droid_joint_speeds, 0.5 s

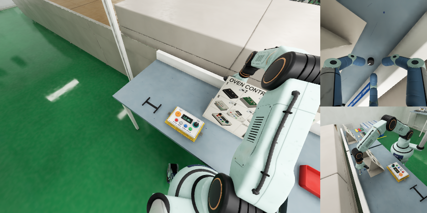R joints 20 48 68 2 55 5, 594 -220 937, 5 -2 -100, 90 -43 5, 41, tips 0 -29 132, 25 14 133, -25 14 132. Torso joints 300. Base. Camera 37 218 1536, 51 6 -86, 12 -99 0

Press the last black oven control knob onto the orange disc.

[0.11, 0.12, -0.03, 0.02, -0.09, -0.01, 0.71, 0.000, 0.000, 0.000, 0.000, 0.000, 0.000, 0.000, 0.000, 0.000, 0.000, 0.000, 0.000, 0.000]
